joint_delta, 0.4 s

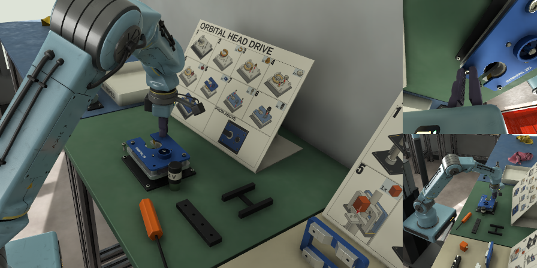R joints -6 32 42 99 -44 68 -109, 468 291 67, 0 0 -100, -53 -85 0, 8. Torso joints 423. Base. Camera 221 -458 542, 37 77 -52, 92 -40 5

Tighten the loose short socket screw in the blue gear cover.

R424471388502578474952492 B500500500
